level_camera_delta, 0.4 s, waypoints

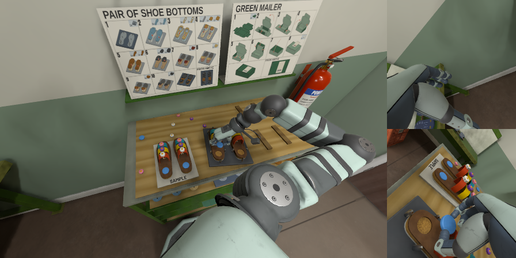R 117 491 326, -1 100 0, -100 -1 -6, 15, tips 14 20 91, 14 58 92, 6 37 58, -8 35 51. L -530 351 -15, 0 100 0, 66 0 -75, 81, tips 13 10 103, 18 -89 104, 3 -89 105, -11 -90 102. Base. Head -41 49. Camera 1457, 0 76 65, 100 0 0

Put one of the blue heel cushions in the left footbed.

R502534486500499500498t499501499i500498499m500500500r500500500 L499500501 B500500500 E501500
